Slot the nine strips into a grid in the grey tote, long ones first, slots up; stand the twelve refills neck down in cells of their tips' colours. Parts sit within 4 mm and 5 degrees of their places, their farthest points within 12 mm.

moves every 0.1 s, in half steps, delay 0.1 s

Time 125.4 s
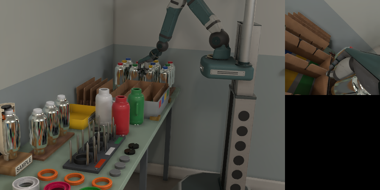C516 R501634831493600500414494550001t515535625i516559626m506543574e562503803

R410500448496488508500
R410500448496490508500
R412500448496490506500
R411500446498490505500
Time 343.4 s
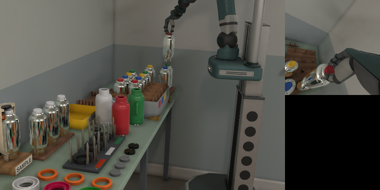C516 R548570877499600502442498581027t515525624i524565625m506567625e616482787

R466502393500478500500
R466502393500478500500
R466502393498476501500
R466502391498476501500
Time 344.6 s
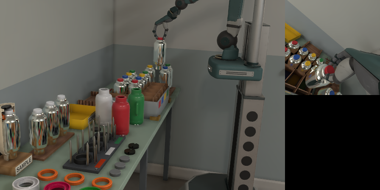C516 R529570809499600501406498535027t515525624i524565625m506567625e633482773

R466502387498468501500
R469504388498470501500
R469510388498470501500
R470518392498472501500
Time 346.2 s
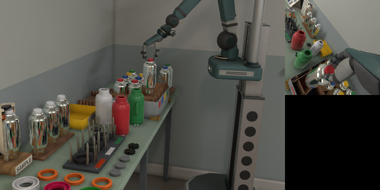C516 R515593759498600500401498488027t515525624i524565625m506567625e610483775

hold
hold
R500512500
R500524500
R498538501
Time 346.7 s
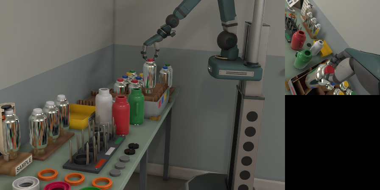C516 R515595759498600500401498488027t515525624i524565625m506567625e608483775

R498546501
R500548500
R499546498
R500544500
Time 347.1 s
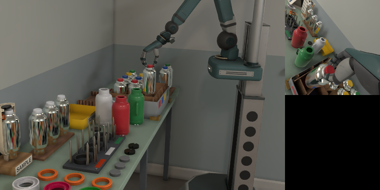C516 R515605759498600500401498488027t515525624i524565625m506567625e599485774

R500544500
R500552500
R501560502
R501558502
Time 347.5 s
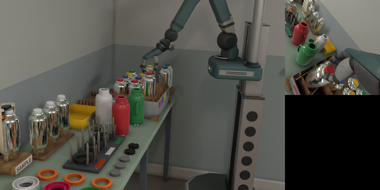C516 R515616759498600500401498488027t515525624i524565625m506567625e588489772

R501548502
R500534500
R500522500
R500512500
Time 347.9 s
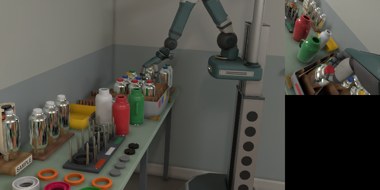C516 R515625759498600500401498488027t515525624i524565625m506567625e580493771

hold
Rt503519495i498490497
hold
Rt502514497i498492498m500494498
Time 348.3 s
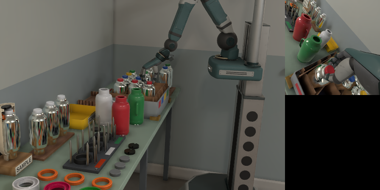C516 R515626759498600500401498488027t515525624i524565625m506567625e580494771

R501500502t500505499i500497499m500498499
Rt500499500i500501500m500501500
R500496500t500497500i500503500m500503500
R500492500t500495500i500505500m500505500
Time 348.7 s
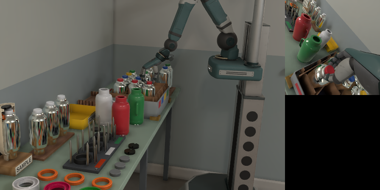C516 R515626759498600500401498488030t515523625i524567626m506568625e580493771

R500486500t500488500i500515500m500513500
R501478502t500491500i500512500m500510500
R504458511500502500500t500495500
R507444525500506500500
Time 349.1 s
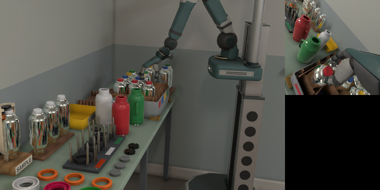C516 R515622760498600500401498488052t515513625i524580626m506580625e586490772

R517458556500514500500
R525480583500522500500t500501500
R528492598499526498500
R529498605502528499500
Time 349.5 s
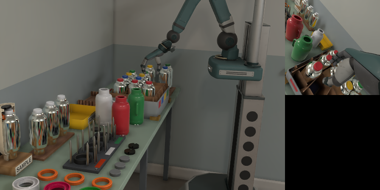C516 R519614773498600499400498500053t515513625i524581626m506580625e595486778

R529500606502528499500
R530500608502530499500
R531500610502530499500
R533500610502530499500
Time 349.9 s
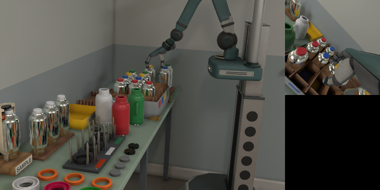C516 R525614795498600500402498522052t515513625i524581626m506580625e598485783

R533500610502530499500
R533500610502532499500
R533500610502530499500
R533500610502530499500
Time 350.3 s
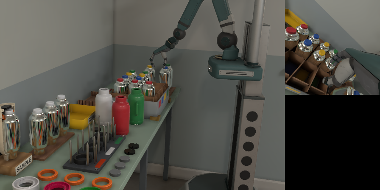C516 R531614817499600500410499544052t515513625i524581626m506580625e600486789

R533500610502530499500
R534502609502528499500
R534502609502526499500
R533504605502526499500
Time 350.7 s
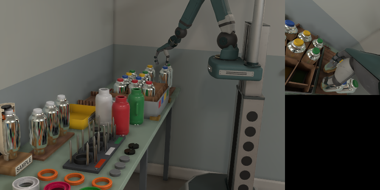C516 R538614839499600501421499562052t515513625i524581626m506580625e600487796

R531512593502522499500
R526522576502516499500
R519524555502512499500
R513522534
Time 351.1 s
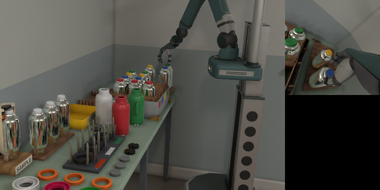C516 R543617856499600501431499573052t515513625i524581626m506580625e598490805

R506512517502504499500
R505504507500502500500
hold
hold
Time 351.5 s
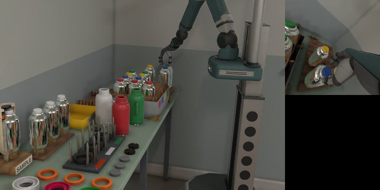C516 R544619860499600501433499574052t515513625i524581626m506580625e597491807

R500500500
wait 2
R498510501t500505500i500495500m500495500
R498518501
R498522501t500505500i500495500m500495500
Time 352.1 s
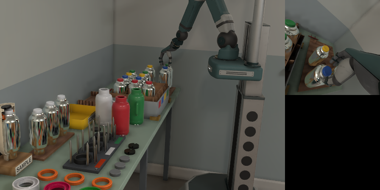C516 R544621860499600501433499574045t515517625i524577626m506577625e596492808

R498522501t500504500i500495500m500495500
R498514501t500504500i500494500m500495500
Rt500504500i500494500m500495500
Rt500505500i500494500m500495500
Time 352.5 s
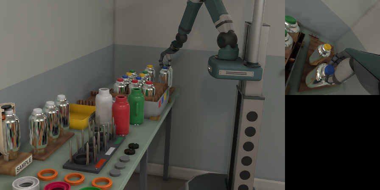C516 R544624860499600501433499574034t516521625i524570626m506571625e594494810

Rt500505500i500494500m500495500
Rt499500500i500494500m500500499
Rt500504499i500498499m500498499
Rt501512497i499496498m500495498
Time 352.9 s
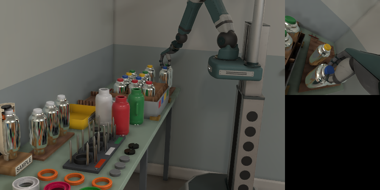C516 R544624860499600501433499574031t515522625i524566626m506569625e594494810

Rt502516496i499494498m500494498
Rt501512498i499494499m500495499
Rt501513497i499493498m500494498
hold
hold
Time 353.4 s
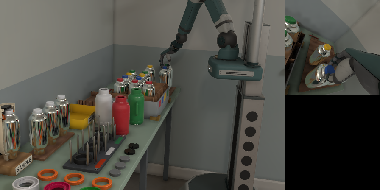C516 R544624860499600501433499574028t515524624i524567625m506568625e594494810

R500486500
R500472500
R500456500
R500440500
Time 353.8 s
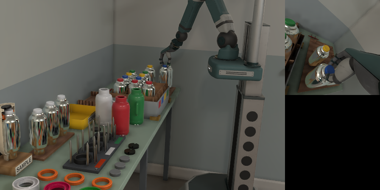C516 R544619860499600501433499574028t515524624i524567625m506568625e597491806

R499422496t501515496i499492498m500494498
R498410488500498500500t501516496i498491498m500493498
R493408471500494500500t502518495i498490497m499492497
R486416452500488500500
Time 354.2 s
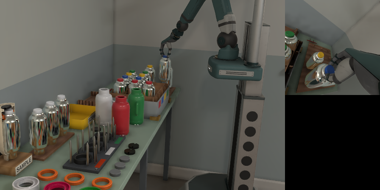C516 R543600857499600501431498573027t516525624i524567625m506568625e608484793

R478438429500484500500
R473462412500480500500
R470482404500476500500
R468494399497474499500
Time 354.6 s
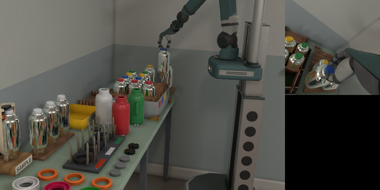C516 R538590840499600502421498562027t516525624i524567625m506568625e617482782

R466500397497472499500
R465502396498472501500
R466502393498472501500
R466502393498470501500
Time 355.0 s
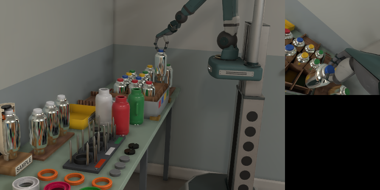C516 R532590818499600501410499544027t516525624i524567625m506568625e620481778

R467502395498470501500
R467502395498470501500
R468504397498472501500
R471506400498472501500
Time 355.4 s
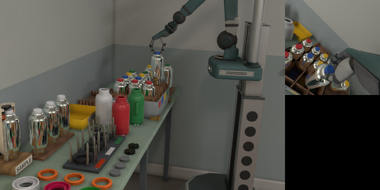C516 R526591797499600501403499523027t516525624i524567625m506568625e620481778

R473506410498476501500
R478508423498480501500
R483510442498486501500t500517496
R490510463500490500500
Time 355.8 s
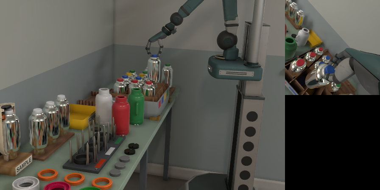C516 R521592782499600500400499508027t516525624i524566625m506568625e617482777

R495506481
hold
R500502496498500501500
hold
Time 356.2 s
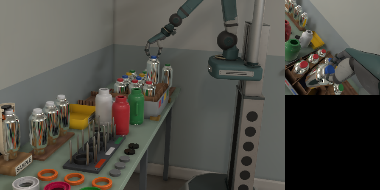C516 R520593780499600500400499506027t515525624i524566625m506568625e616482777

hold
hold
hold
hold
R498510501
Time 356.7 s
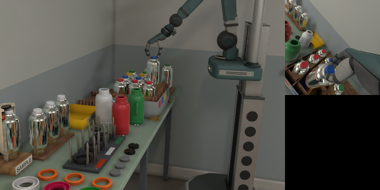C516 R520593779499600500400499506027t515525624i524566625m506568625e615482777

R498524501
R498538501
R497546499t502518495
R497546499
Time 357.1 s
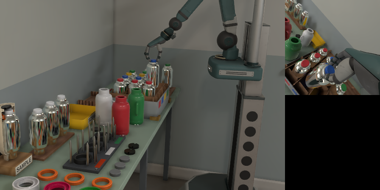C516 R520601779499600500400499506027t515525624i524566625m506568625e608483778

R498546501
R501544502t502515496i499492498m501493498
R501542502t501512497i499493498m501494498
R500550500t501513497
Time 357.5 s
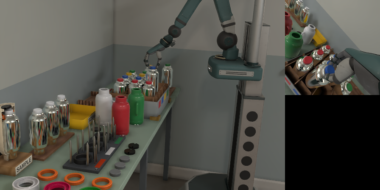C516 R520611779499600500400499506028t515524624i524566625m507568625e598485778

R500560500t501515496i499492498m500493498
R501556502t502517496i499491498m499492498
R501548502t502518495m499492497
R501534502t502515496i498492498m500493497
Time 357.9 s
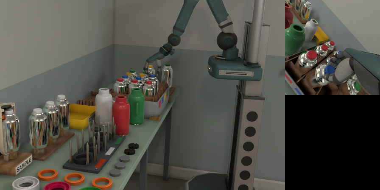C516 R520623780499600500400499506027t515525624i524566625m506567625e586490779

R500522500t501512497i499493498m500494498
R500512500500500500500
Rt501514497i499493498
Rt501516496i498492498m500493498
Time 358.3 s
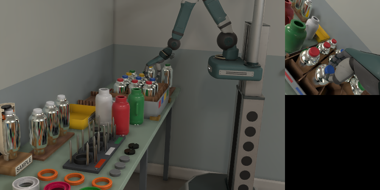C516 R520626780499600500400499506028t516524624i524566625m506567625e582492779

Rt501518496i498491498
Rt501514497i499493498m500494498
R500500500t500505499i500498499m500498499
R500498500t500499500i500501500m500501500
R500496500t500496500i500503500m500503500
